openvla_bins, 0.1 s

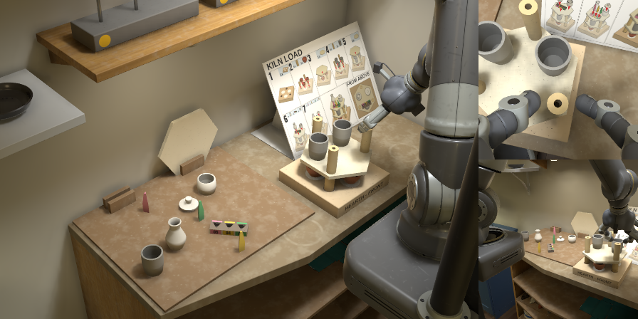R 350 -103 1731, -43 46 77, 61 -48 63, 37, tips 0 -31 176, 30 122 159, 0 29 178, -30 123 158. Base. Camera 1163, 1 -80 -60

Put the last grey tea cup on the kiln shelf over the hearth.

120 120 118 125 131 129 82 128 123 128 128 128 128 128 133 128 128 128 128 128 128 128
